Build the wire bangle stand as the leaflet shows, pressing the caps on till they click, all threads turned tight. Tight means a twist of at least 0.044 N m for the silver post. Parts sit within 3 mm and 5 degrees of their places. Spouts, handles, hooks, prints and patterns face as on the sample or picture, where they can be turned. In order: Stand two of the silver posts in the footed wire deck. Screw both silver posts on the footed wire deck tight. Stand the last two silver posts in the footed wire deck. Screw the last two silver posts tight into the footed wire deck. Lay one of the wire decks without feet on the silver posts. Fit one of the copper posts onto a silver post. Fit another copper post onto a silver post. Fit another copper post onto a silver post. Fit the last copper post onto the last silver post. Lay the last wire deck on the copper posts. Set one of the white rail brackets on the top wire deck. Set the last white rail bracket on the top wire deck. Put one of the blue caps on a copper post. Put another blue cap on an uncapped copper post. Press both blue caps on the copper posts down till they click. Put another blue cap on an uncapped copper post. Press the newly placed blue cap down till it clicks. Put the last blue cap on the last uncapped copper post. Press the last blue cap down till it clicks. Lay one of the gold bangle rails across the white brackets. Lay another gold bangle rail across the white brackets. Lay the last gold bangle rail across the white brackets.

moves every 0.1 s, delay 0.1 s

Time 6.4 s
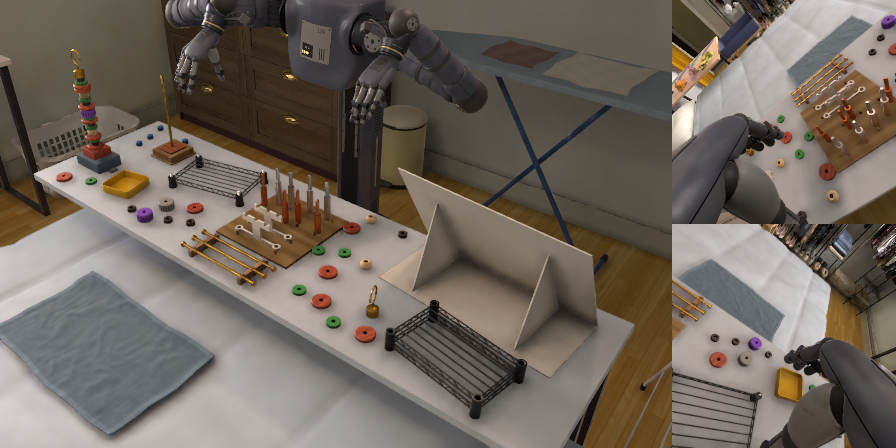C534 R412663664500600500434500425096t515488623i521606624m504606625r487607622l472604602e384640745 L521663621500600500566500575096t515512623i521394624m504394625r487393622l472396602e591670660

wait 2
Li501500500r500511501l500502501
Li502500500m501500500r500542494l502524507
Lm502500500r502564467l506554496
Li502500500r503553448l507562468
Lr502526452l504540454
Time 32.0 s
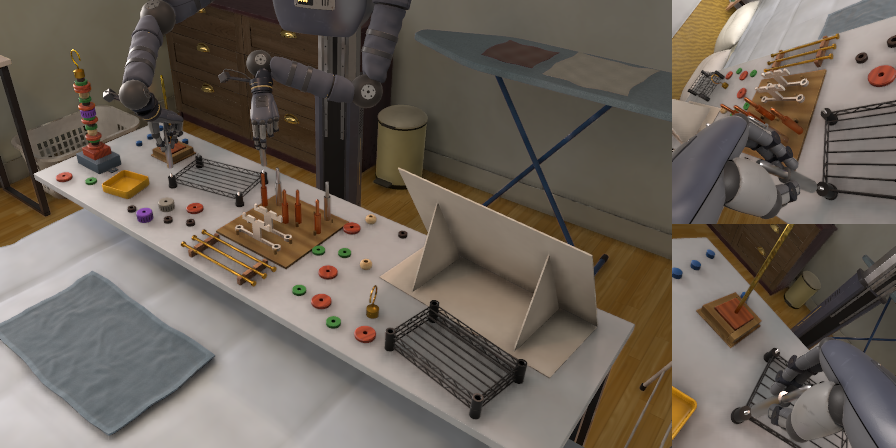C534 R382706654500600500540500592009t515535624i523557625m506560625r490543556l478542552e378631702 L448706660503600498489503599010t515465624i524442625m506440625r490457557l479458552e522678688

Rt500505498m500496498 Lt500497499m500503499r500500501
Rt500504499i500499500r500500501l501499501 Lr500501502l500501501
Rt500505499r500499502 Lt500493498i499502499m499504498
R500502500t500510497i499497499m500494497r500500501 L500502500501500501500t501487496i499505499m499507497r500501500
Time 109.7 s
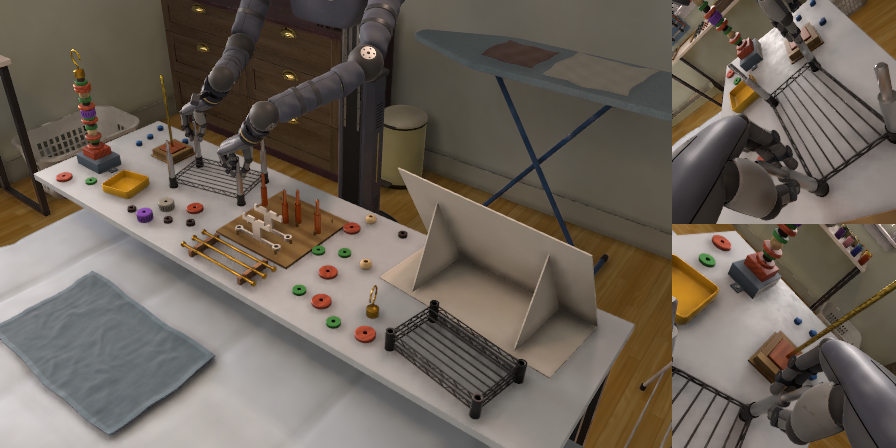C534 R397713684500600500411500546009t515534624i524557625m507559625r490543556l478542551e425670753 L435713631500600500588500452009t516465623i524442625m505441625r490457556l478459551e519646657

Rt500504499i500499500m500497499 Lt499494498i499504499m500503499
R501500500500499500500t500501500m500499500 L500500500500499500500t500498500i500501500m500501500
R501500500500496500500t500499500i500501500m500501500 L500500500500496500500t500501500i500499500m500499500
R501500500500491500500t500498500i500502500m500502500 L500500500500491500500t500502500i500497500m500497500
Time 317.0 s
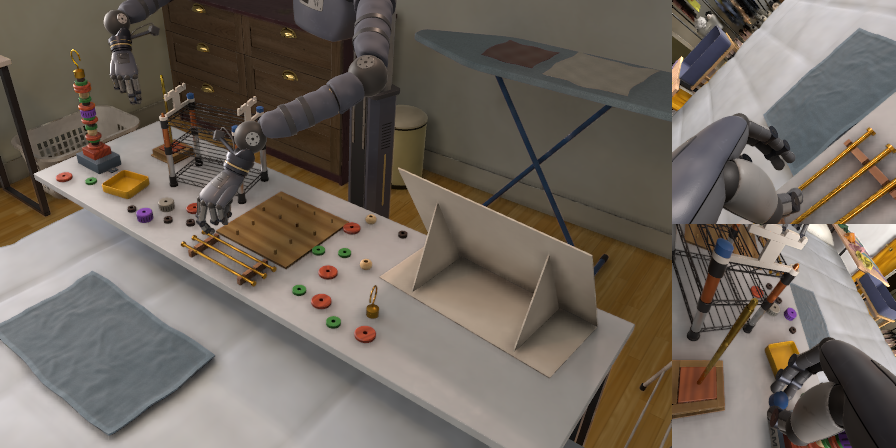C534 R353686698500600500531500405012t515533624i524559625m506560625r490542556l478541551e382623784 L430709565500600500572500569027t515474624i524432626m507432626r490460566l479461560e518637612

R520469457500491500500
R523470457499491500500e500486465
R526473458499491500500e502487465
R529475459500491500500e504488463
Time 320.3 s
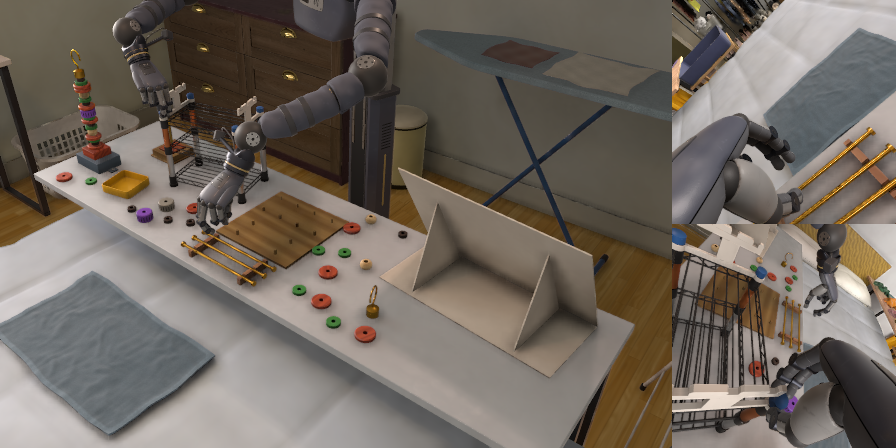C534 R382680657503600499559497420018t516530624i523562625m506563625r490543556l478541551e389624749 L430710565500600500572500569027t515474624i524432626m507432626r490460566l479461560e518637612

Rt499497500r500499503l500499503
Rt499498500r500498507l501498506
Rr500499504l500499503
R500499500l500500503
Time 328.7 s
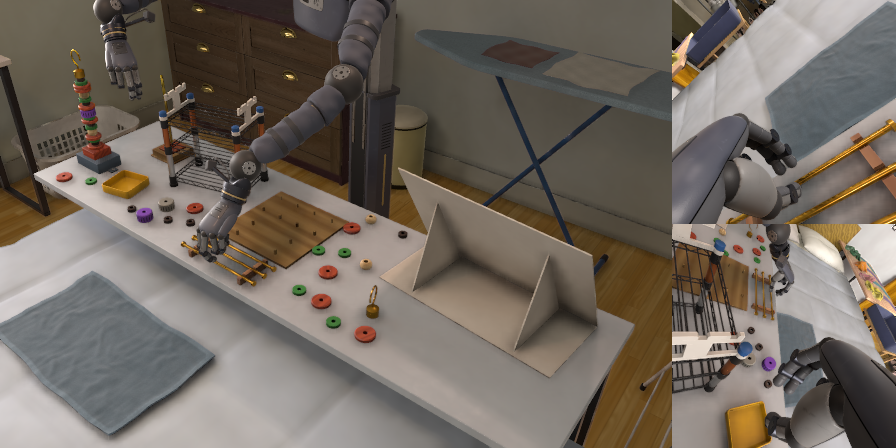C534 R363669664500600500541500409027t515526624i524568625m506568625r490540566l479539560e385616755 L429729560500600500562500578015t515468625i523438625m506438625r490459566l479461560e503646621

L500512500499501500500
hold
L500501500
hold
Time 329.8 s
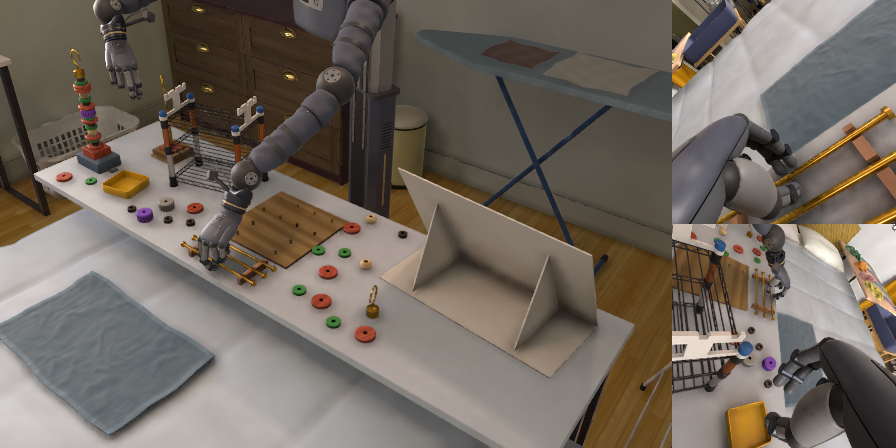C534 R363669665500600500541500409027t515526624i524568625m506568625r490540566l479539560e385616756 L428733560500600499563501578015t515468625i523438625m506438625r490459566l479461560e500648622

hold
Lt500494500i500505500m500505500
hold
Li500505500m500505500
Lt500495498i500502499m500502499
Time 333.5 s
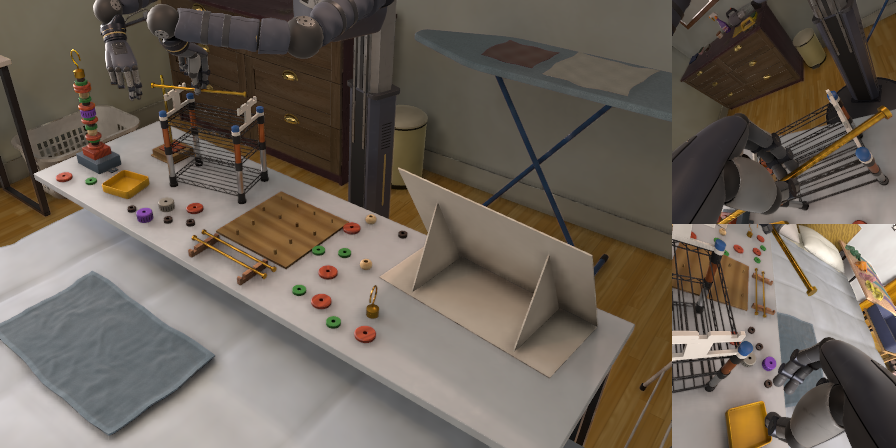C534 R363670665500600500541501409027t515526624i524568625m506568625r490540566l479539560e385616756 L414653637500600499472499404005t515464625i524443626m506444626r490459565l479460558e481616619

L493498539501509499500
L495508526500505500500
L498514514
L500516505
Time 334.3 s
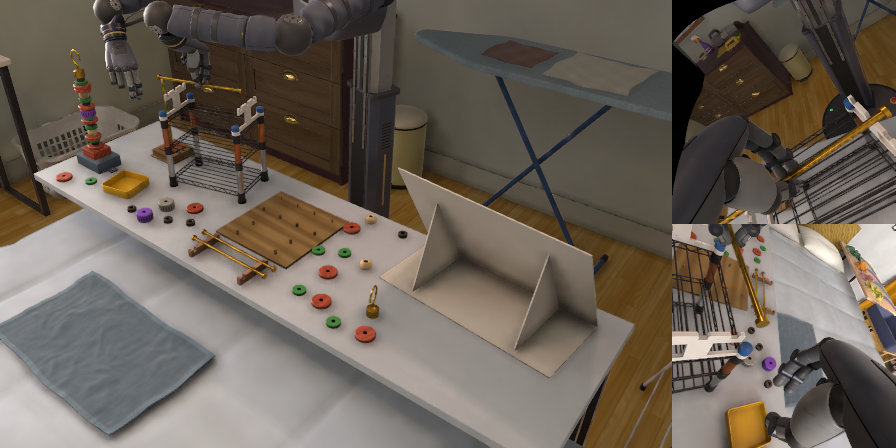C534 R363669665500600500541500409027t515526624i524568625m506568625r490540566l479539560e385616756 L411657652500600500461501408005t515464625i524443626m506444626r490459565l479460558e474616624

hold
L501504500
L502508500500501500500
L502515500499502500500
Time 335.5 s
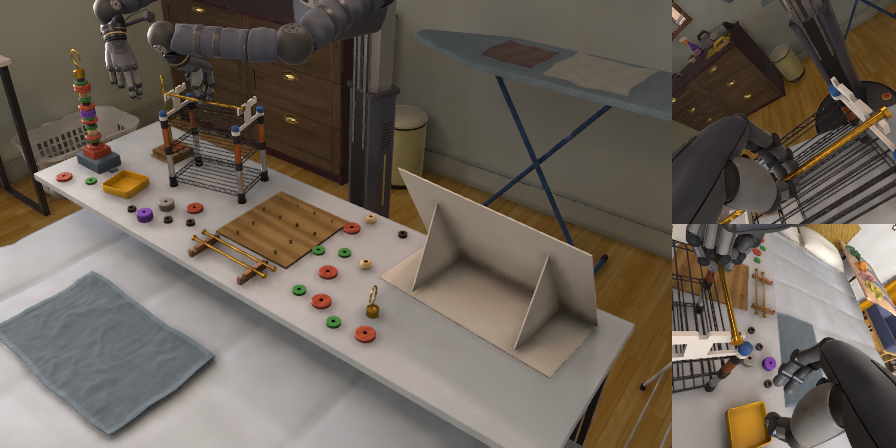C534 R363669665500600500541500409027t515526624i524568625m506568625r490540566l479539560e385616756 L412669652500600500457500410005t515464625i524443626m506444626r490459565l479460558e475622625

hold
hold
Lt500498500i500501500m500501500
Lt500499500i500499500m500500501
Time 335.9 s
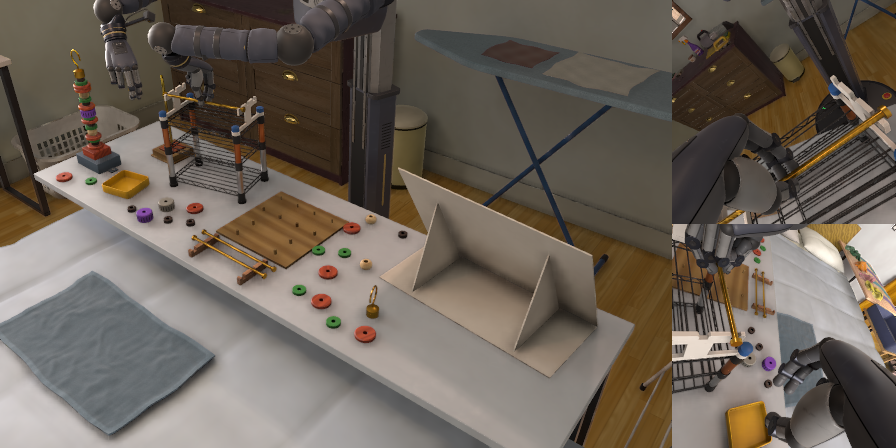C534 R363669665500600500541500409027t515526624i524568625m506568625r490540566l479539560e385616756 L412670653500600500457500410005t515464625i524444626m506444625r490459565l479460558e475623625

Lt500501500i500498500m500498500
Lt500503500i500497500m500497500
Lt500504500i500496500m500496499
Lt500505500i500495500m500495500
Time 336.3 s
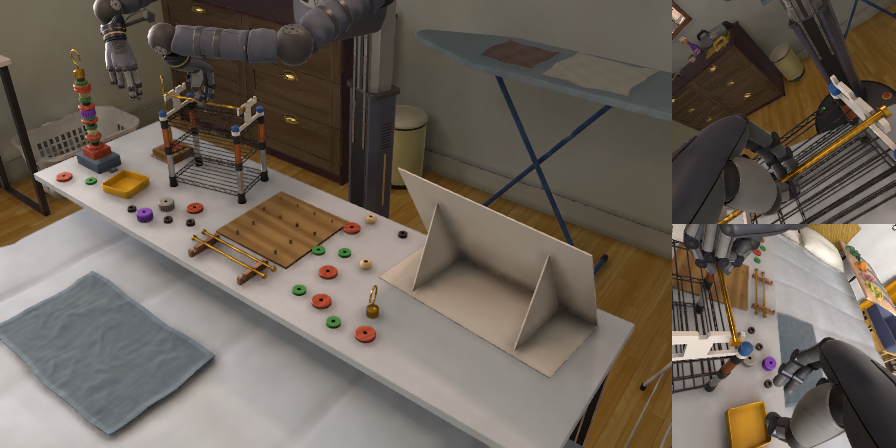C534 R363669665500600500541500409027t515526624i524568625m506568625r490540566l479539560e385616756 L412670653501600500457500410010t515466625i524441626m506441626r490459565l479460558e475623625

Lr500500501l500500501
Lt500501499i500498500
hold
Ll500501501
L500496500e501494498
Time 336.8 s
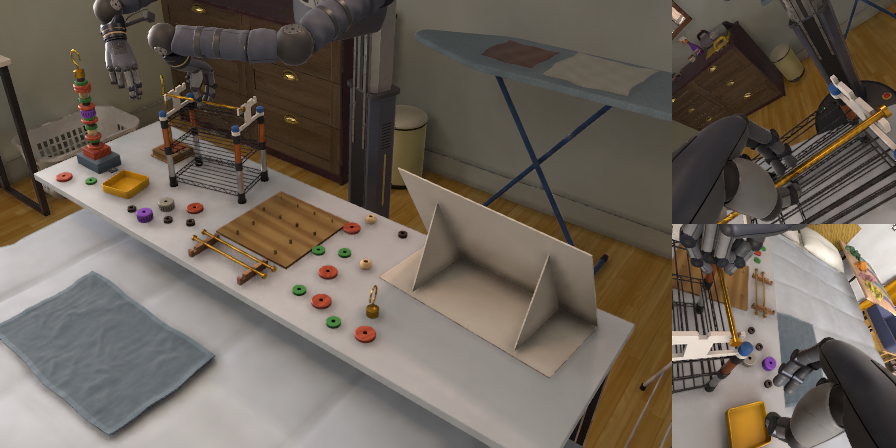C534 R363669665500600500541500409027t515526624i524568625m506568625r490540566l479539560e385616756 L412670653500600500457500410016t515469624i524437626m506438626r490459566l478460559e475623625

L500490500
L501484499500499500500
L502480496500497500500
L503482490500490500500
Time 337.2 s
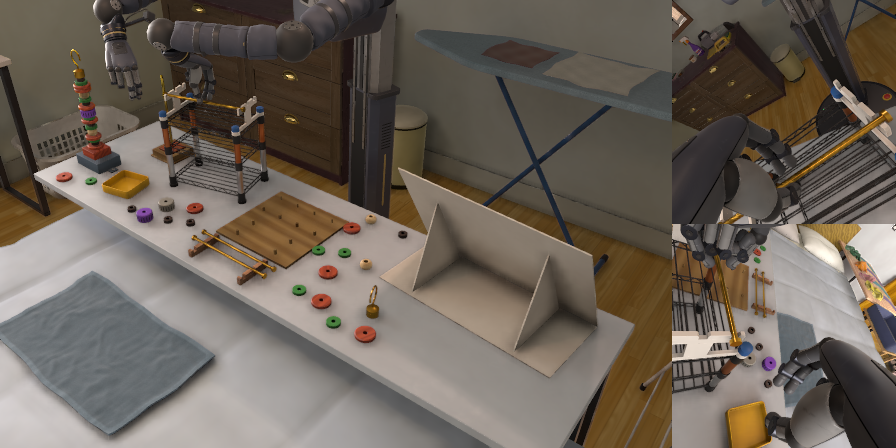C534 R363669665500600500541500409027t515526624i524568625m506568625r490540566l479539560e385616756 L413665652500600499458500409016t515468624i524437626m506438626r490459566l478461560e476619624

L505488482500482500500
L507495474500476500500
L508500470500472500500
L508504470500470500500e534502482
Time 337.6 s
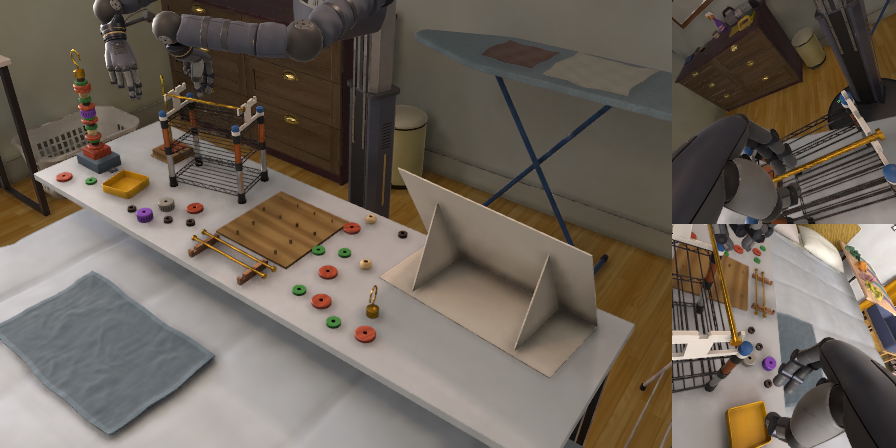C534 R363669665500600500541500409027t515526624i524568625m506568625r490540566l479539560e384616756 L414661645501600499479499402016t515468624i524437626m506438626r490459566l478461560e482619619

L508506470500470501500e535501483
L508508470500471501500
L508510470500471500500
L508511470500471500500
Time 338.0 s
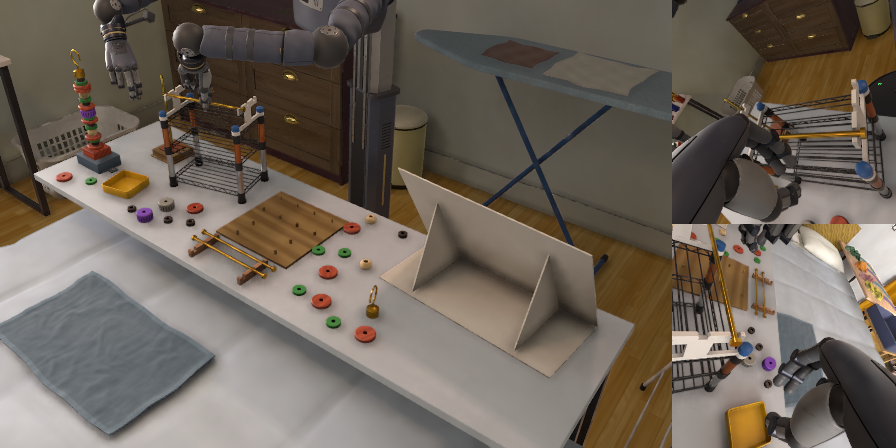C534 R363669665500600500541500409027t515526624i524568625m506568625r490540566l479539560e385616756 L418664631500600500528499404016t515468624i524437626m506438626r490459566l478461560e500621611

L508512470500471501500
L508513470500471501500
L508514470500471500500e530500495
L507515470500470500500e528498496
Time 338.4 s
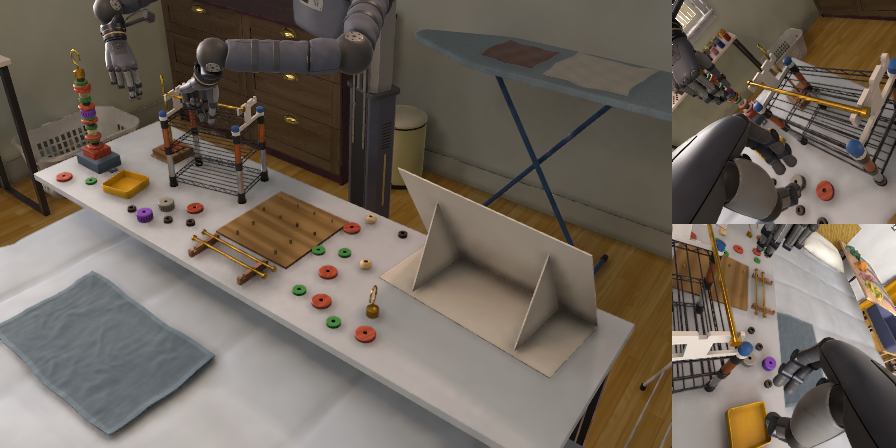C534 R363669665500600500541500409027t515526624i524568625m506568625r490540566l479539560e385616756 L421669618500600500566500425016t515468624i524437626m506438626r490459566l478461560e514622608

L507516470499470500500
L508517470499471500500
L508517471500471501500
L508518470500471501500
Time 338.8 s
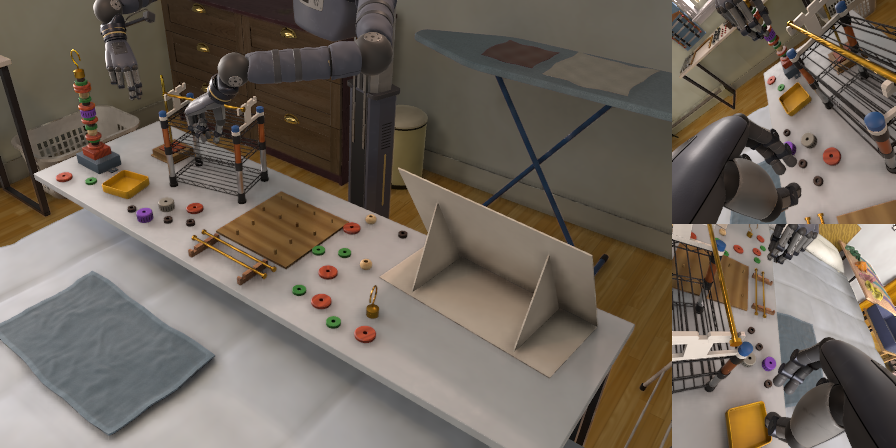C534 R363669665500600500541500409027t515526624i524568625m506568625r490540566l479539560e385616756 L424676605501600500592499460016t515468624i524437626m506438626r490459566l478461560e524622607

L508519470500471500500
L508521470500470500500
L507522471499470500500
L508524470499471500500
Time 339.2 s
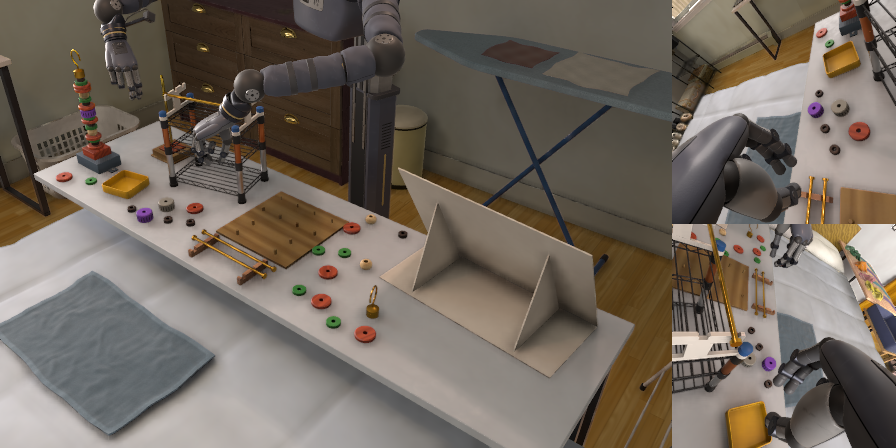C534 R363669665500600500541500409027t515526624i524568625m506568625r490540566l479539560e385616756 L428685592500600500600500503016t515468624i524437626m506438626r490459566l478461560e528623608

L508525470500471500500
L508528470500470500500e496506501
L507530470499470500500
L507534470499471500500
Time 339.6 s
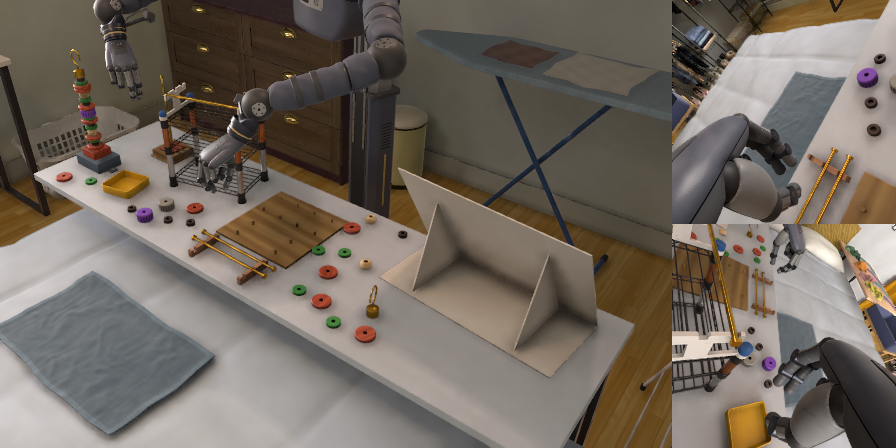C534 R363669665500600500541500409027t515526624i524568625m506568625r490540566l479539560e385616756 L431695581500600500592499539016t515468624i524437626m506438626r490459566l478461560e528625608

L507541472500471501500
L506544476500475500500
L504545483500483500500
L502538490499490500500
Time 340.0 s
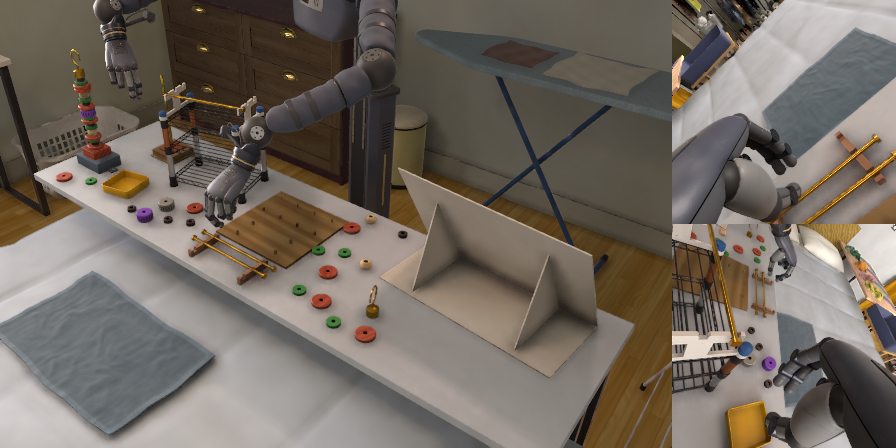C534 R363669665500600500541500409027t515526624i524568625m506568625r490540566l479539560e384616756 L434713568500600500567500574016t515468624i524437626m506438626r490459566l478461560e520636612

L501527497
L500515500
hold
hold
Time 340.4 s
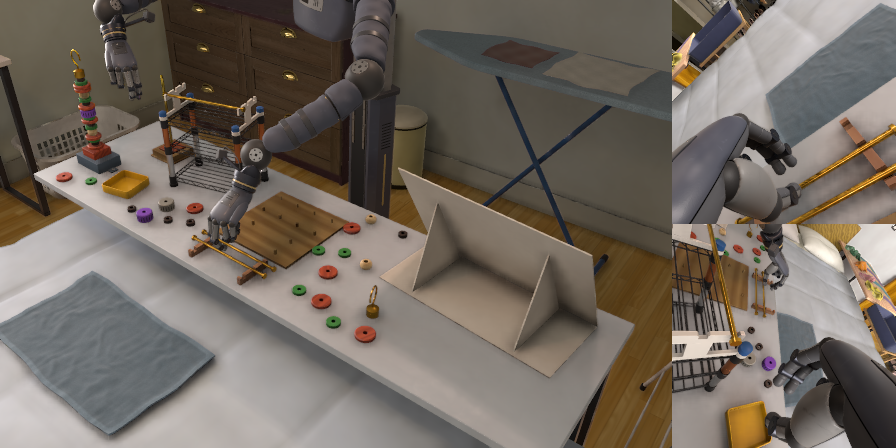C534 R363669665500600500541500409027t515526624i524568625m506568625r490540566l479539560e384616756 L434723566500600500563500578016t515468624i524437626m506438626r490459566l478461560e517640614

hold
L500504500
L500510501
L500517501
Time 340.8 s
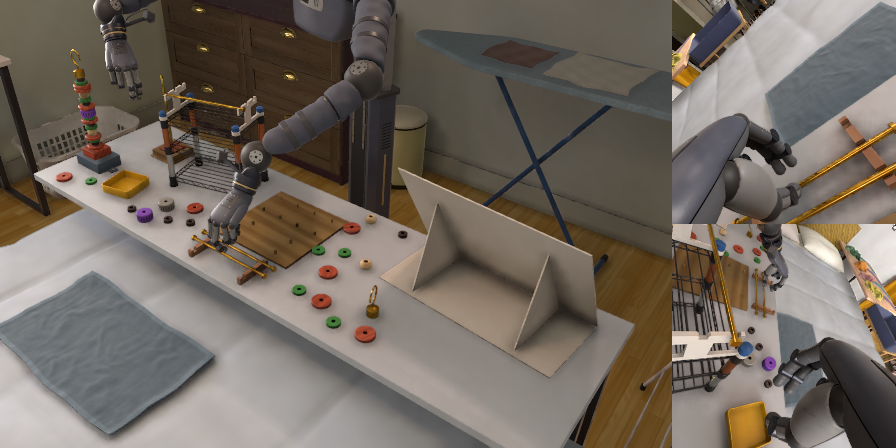C534 R363669665500600500541500409027t515526624i524568625m506568625r490540566l479539560e384616756 L434725566500600500563500578016t515468624i524437626m506438626r490459566l478461560e516640614

L500521500
L499518500
L500512500
L500506500
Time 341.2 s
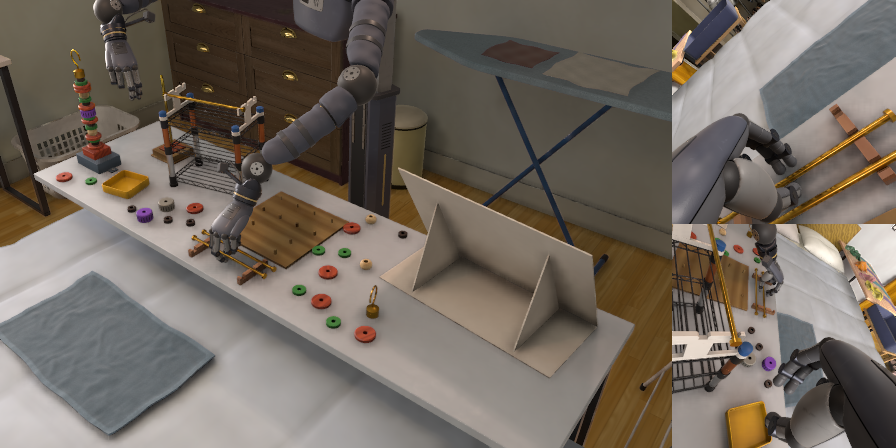C534 R363669665500600500541500409027t515526624i524568625m506568625r490540566l479539560e384616756 L434733566500600500563500578016t515468624i524437626m506438626r490459566l478461560e512645617

hold
hold
hold
Lt500496501i500506500m500506500
hold
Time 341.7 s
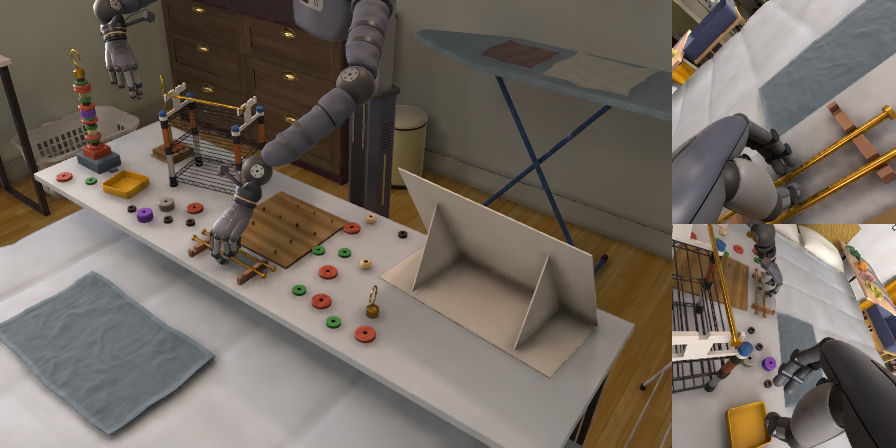C534 R363669665500600500541500409027t515526624i524568625m506568625r490540566l479539560e384616756 L434733566500600500563500578016t515468624i524437626m506438626r490459566l478461560e512645617

Lt500495500i500506499
Lm500502499
L500496500t500492497i499504498m500504498r500500498l501499498e500494497
L500490500i499504499r500500497e503491495
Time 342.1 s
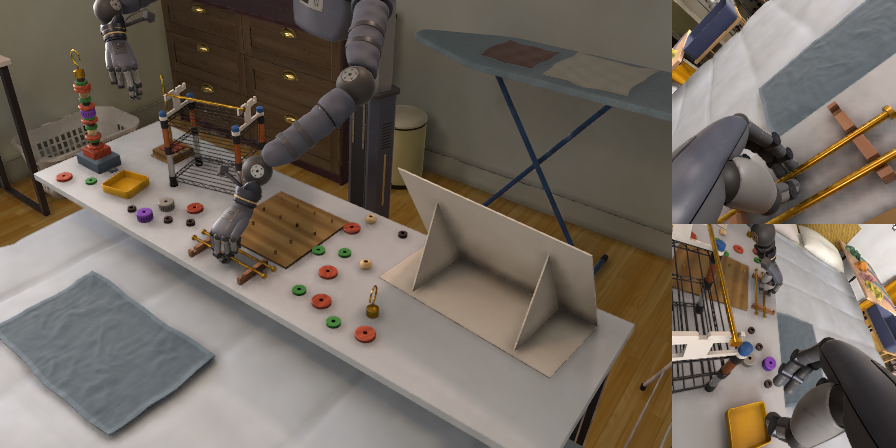C534 R363669665500600500541500409027t515526624i524568625m506568625r490540566l479539560e384616756 L434733566500600500563500578006t515464625i524443625m506443625r490459566l478461560e512645617

L500478501l501499497
L499465502501501500500r500500497
L497454504501504500500i500504499r500500497l500500498
L494449508500508500500t501494499l500500498
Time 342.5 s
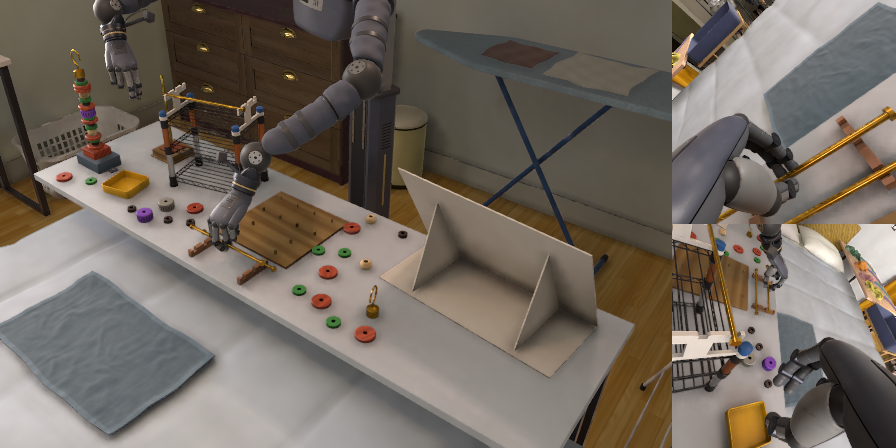C534 R363669665500600500541500409027t515526624i524568625m506568625r490540566l479539560e385616756 L434720567500600500564500577003t515463624i523444625m506444625r491459562l479460556e518638613

L490447513500513500500r499500497l500500498
L487448517500516500500
L485450521501520500500t501494498r500499498l500499498
L484452524501523499500e503478493
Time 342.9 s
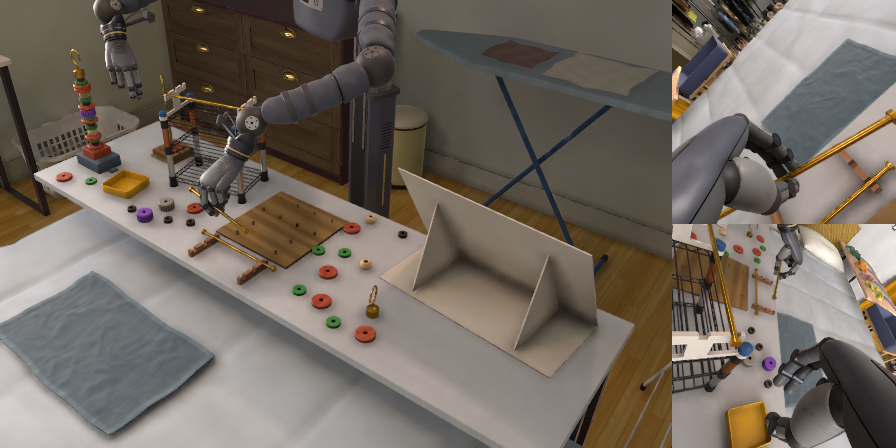C534 R363669665500600500541500409027t515526624i524568625m506568625r490540566l479539560e385616755 L428698574500600500580500560003t515463624i524445625m506444625r490459559l479460554e523628609

L483455527500526500500e500480494
L483459529500528500500r499499499l500500499
L483463531501529500500
L483466532501529500500
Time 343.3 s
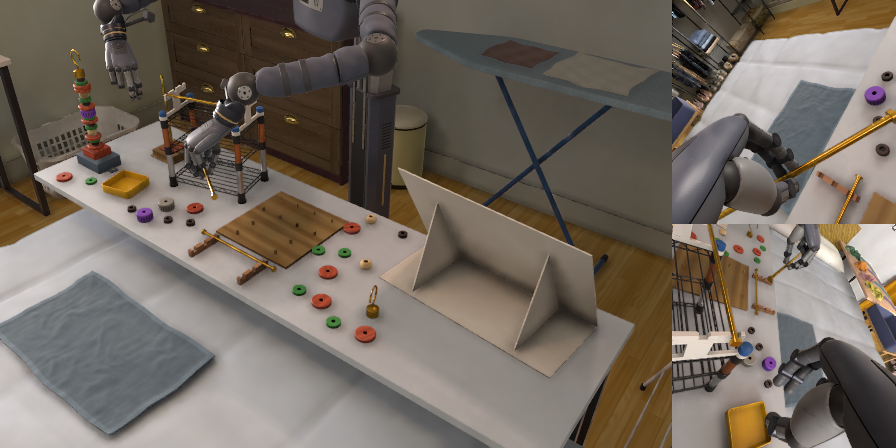C534 R363669665500600500541500409027t515526624i524568625m506568625r490540566l479539560e384616756 L421680586500600500597500524003t515463624i524445625m506444625r490458558l478459553e522621607

L485470532500529500500
L486472531500530500500
L488475532501530500500
L489476532501529500500
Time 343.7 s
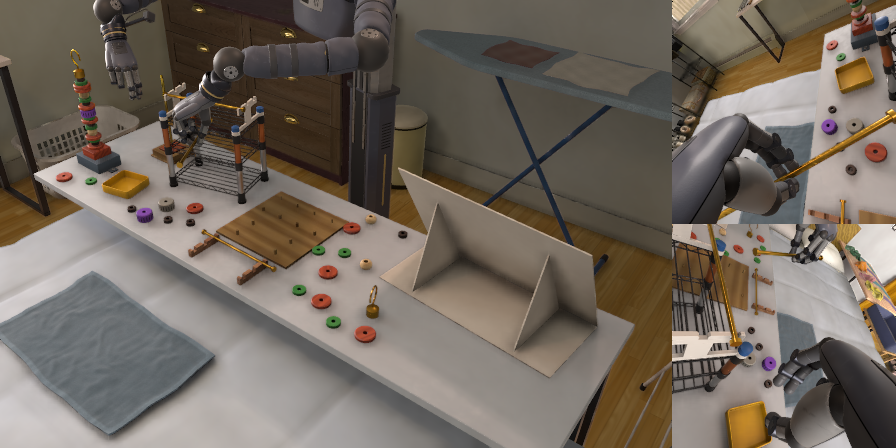C534 R363669665500600500541500409027t515526624i524568625m506568625r490540566l479539560e384616756 L415668599500600500598500481003t515463624i524445625m506444625r490458558l478459553e516620607

L491478532500529500500
L492480532500529500500e478494503
L493481533500529500500e478494504
L495483534500529500500e477496505
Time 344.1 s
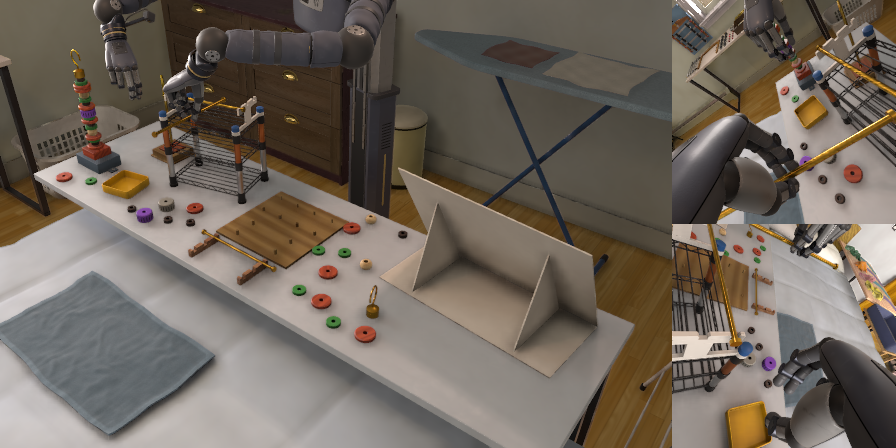C534 R363669665500600500541500409027t515526624i524568625m506568625r490540566l479539560e384616756 L412659613500600500581500442003t515463624i524445625m506444625r490458558l478459553e507618608

L496484534500529500500e475496506
L497486534500529500500e474496507
L498487534501529500500e474495508
L500489534501529499500
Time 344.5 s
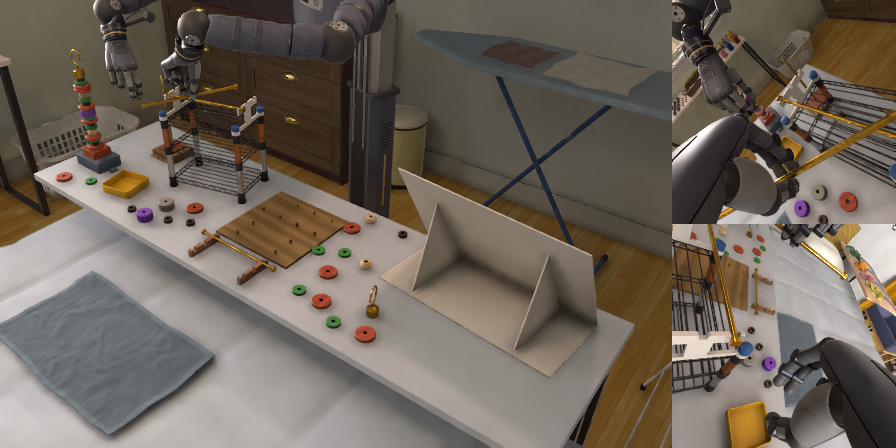C534 R363669665500600500541501409027t515526624i524568625m506568625r490540566l479539560e385616756 L410653628500600500549500413003t515463624i524445625m506444625r490458558l478459553e497616611

L501490534500529500500
L502491535500529500500
L504493536500529500500
L505495536500529500500
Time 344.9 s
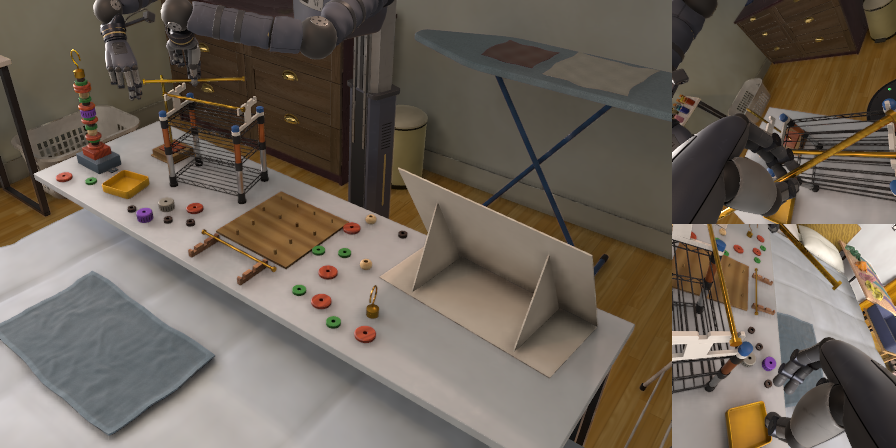C534 R363669665500600500541501409027t515526624i524568625m506568625r490540566l479539560e385616756 L411649641500600500514500401003t515463624i524445625m506444625r490458558l478459553e489615615

L506498535500529500500
L507502535500528499500e480498513
L507508530500524499500
L506513522500517500500
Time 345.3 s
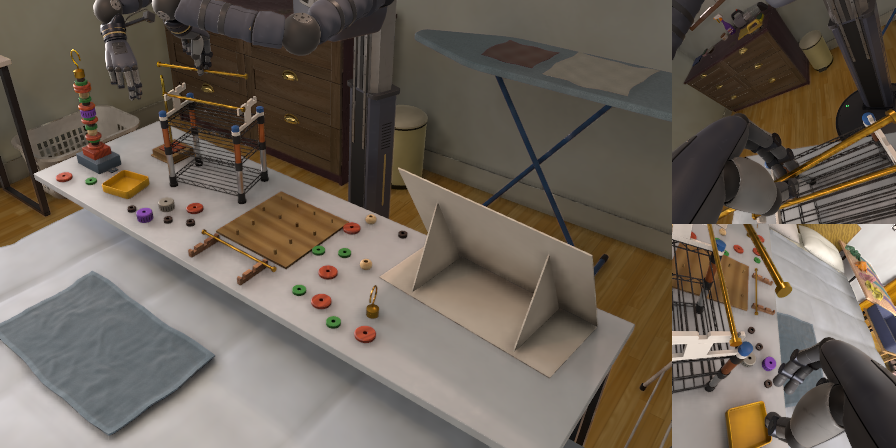C534 R363669665500600500541500409027t515526624i524568625m506568625r490540566l479539560e385616756 L414650657500600500469500405003t515463624i524445625m506444625r490458558l478459553e478615621

L504516512501509500500
L502515504
L501512500500501500500
hold
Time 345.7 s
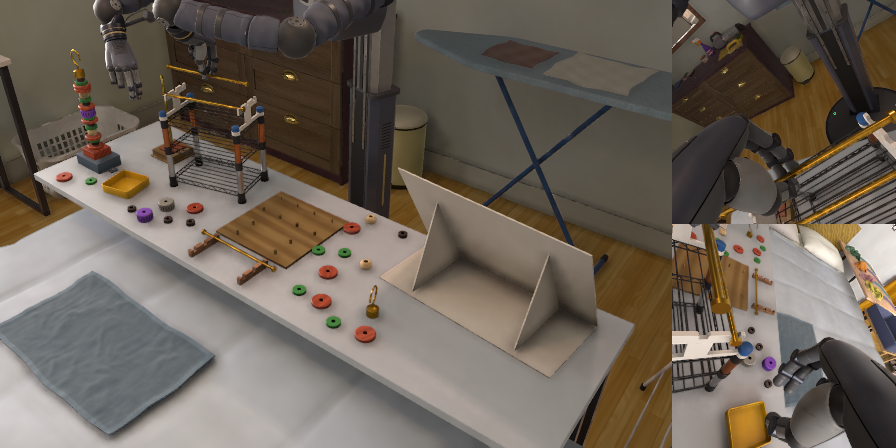C534 R363669665500600500541500409027t515526624i524568625m506568625r490540566l479539560e385616756 L415656660500600501461501408003t515463624i524445625m506444625r490458558l478459553e477618622

L500501500500500500500
hold
hold
L500503500500499500500
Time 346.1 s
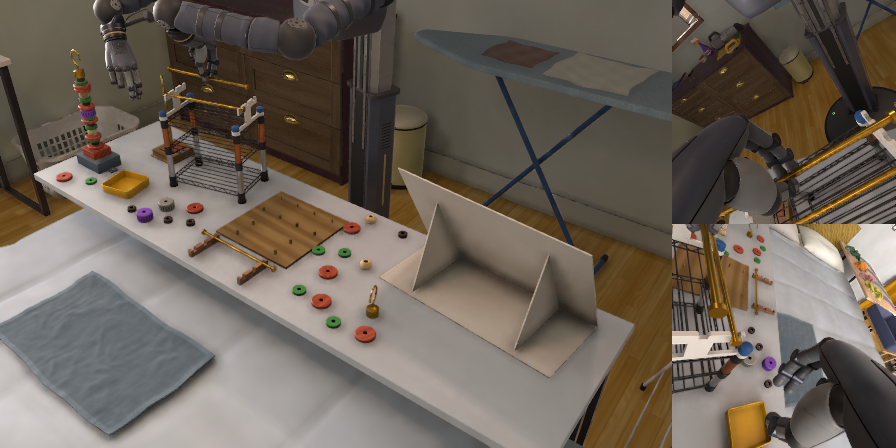C534 R363669665500600500541500409027t515526624i524568625m506568625r490540566l479539560e385616756 L415657660500600501460501408003t515463624i524445625m506444625r490458558l478459553e477619623

L500509500
L501516501499499499500t502494498i499504498
L501521501499498498500
L500521502499498498500
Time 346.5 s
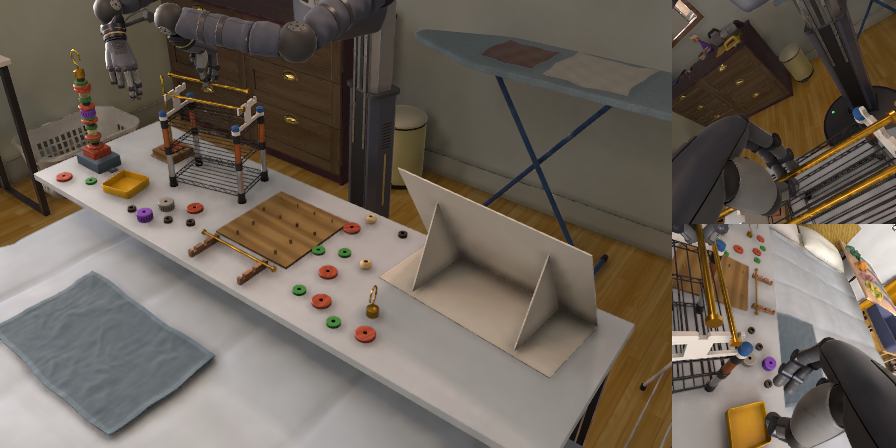C534 R363669665500600500541500409027t515526624i524568625m506568625r490540566l479539560e385616756 L415661660501600500462500408003t515463624i524445625m506444625r490458558l478459553e477620623

L500518501499498499500
L500513501
L501509500
L500508500
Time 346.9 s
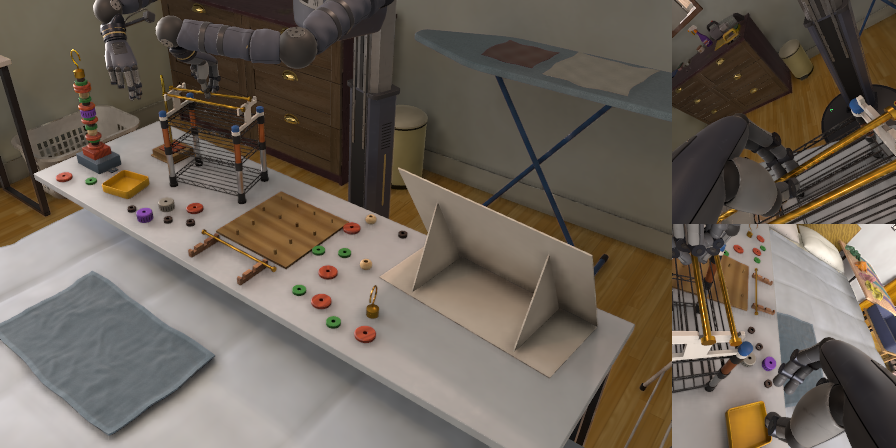C534 R363669665500600500541500409027t515526624i524568625m506568625r490540566l479539560e385616756 L415669661503600499464500407003t516463624i524445625m506444625r490458558l478459553e477625624

L500507500
hold
hold
hold
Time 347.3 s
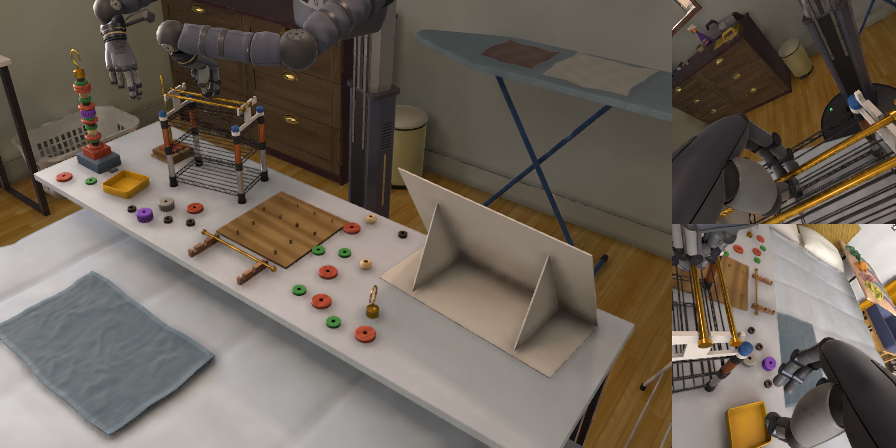C534 R363669665500600500541500409027t515526624i524568625m506568625r490540566l479539560e385616756 L415671661503600499464500407003t516463624i524445625m506445625r490458558l478459553e477625624

Lt500497500i499502500m500501500
Lt500499500i500501500m500501500
Lt500501500i500499500m500498500
Lt500503500i500497500m500497500
Lt500504500i500496500m500496500
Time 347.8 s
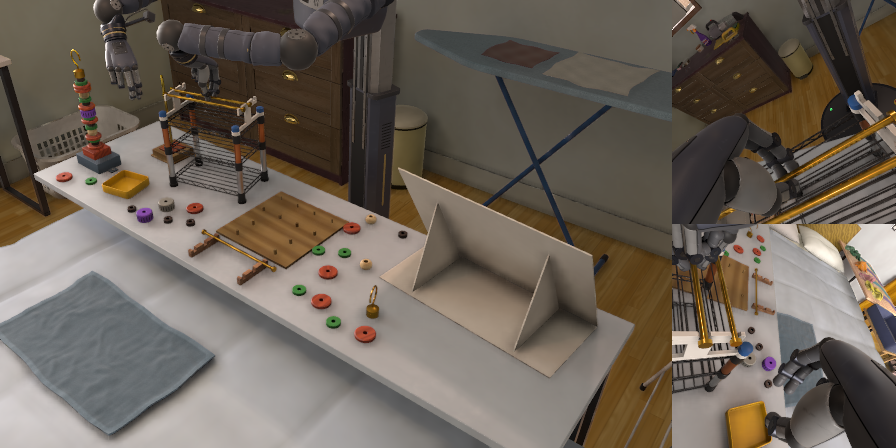C534 R363669665500600500541500409027t515526624i524568625m506568625r490540566l479539560e385616756 L415671661503600499464500407006t515465624i524444625m506443625r490458558l478459553e477625624

hold
Li500497500m500496500r500501503l500500502
Li500497500r500501504l500500503
Lt500501500l500501503
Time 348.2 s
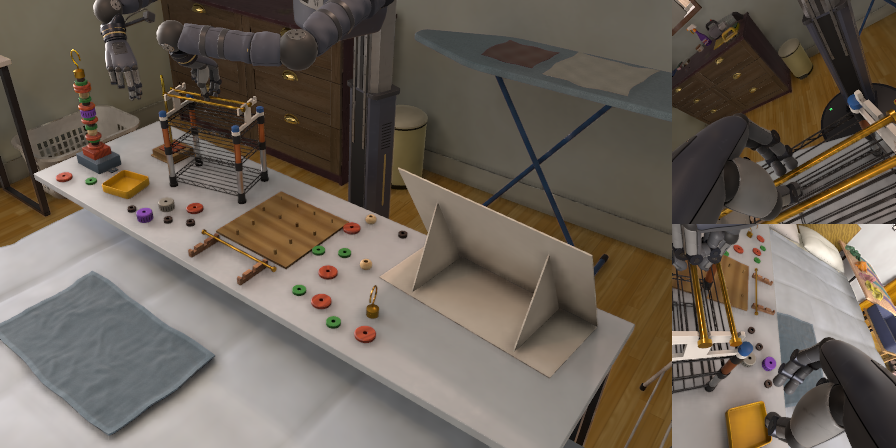C534 R363669665500600500541500409027t515526624i524568625m506568625r490540566l479539560e385616756 L415671661503600499464500407014t515468624i524440625m506438625r490459560l478459554e477625624

Ll500500503
L500497500r500500502
L500491500i500499500l501500502
L501483499500499500500r500500502e500488496
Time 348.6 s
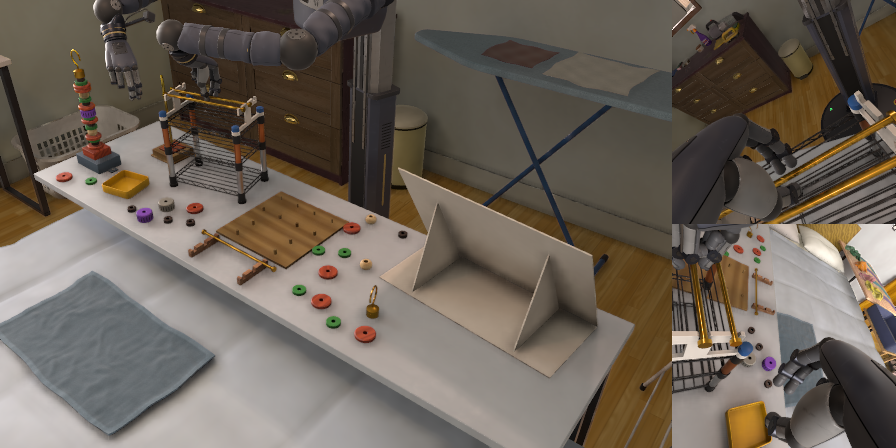C534 R363669665500600500541500409027t515526624i524568625m506568625r490540566l479539560e385616756 L415670660503600499464500407015t515468624i524438625m506438625r490459562l478459557e477625624

L502477497500497500500r500500502e503487494
L503478491500491500500r500500502l500500501e511490490
L505484482500483500500
L507490474499477500500r500500501l500501501
